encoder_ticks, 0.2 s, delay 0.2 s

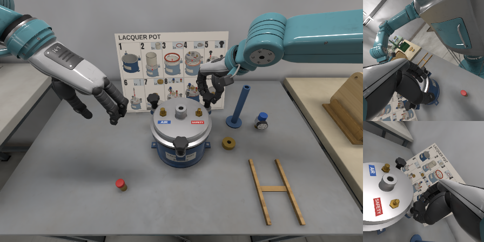R joints 119 35 -110 104 77 -48 44, 559 -83 948, 0 0 -100, 83 56 0, 29, tips 15 22 124, 21 67 125, 4 65 125. L joints 115 58 -87 116 128 -72 -43, 400 162 1034, 0 0 -100, 18 98 0, 43, tips 16 -18 124, 22 -76 125, 4 -76 125. Torso joints 231. Base. Head 0 50. Camera 177 0 1281, 64 0 -77, 0 -100 0
3404,2442,792,3235,2921,1508,2548,29,15,22,124,21,67,125,4,65,125,3353,2710,1062,3364,3499,1228,1557,43,16,-18,124,22,-76,125,4,-76,125,231,0,0,2048,2047,2616

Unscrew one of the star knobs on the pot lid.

3398,2449,801,3219,2973,1526,2447,14,16,34,122,20,58,123,4,61,124,3351,2710,1061,3364,3498,1229,1556,43,15,-18,124,22,-76,125,4,-76,125,232,0,0,2048,2047,2618
